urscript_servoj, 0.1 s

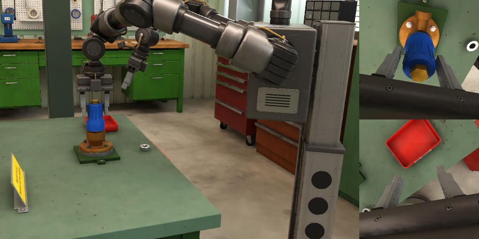R joints 110 29 -105 101 -72 -5 -25, 615 -197 182, 39 5 -92, 12 -99 0, 60. L joints 114 5 -128 73 -62 33 -85, 620 128 149, 0 0 -100, -89 -45 0, 60. Torso joints 694. Base. Camera 124 1381 499, 16 -95 -27, -98 -18 3
servoj([1.9165, 0.5076, -1.8251, 1.7691, -1.2555, -0.0904, -0.4284]) # right
rq_move(115) # right
servoj([1.9896, 0.0884, -2.2352, 1.2715, -1.0874, 0.5745, -1.4882]) # left
rq_move(115) # left
set_torso([0.694])
set_base([0.000, 0.000, 0.0000])

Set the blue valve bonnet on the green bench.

servoj([1.9893, 0.0875, -2.2360, 1.2702, -1.0870, 0.5752, -1.4880]) # left
rq_move(208) # left
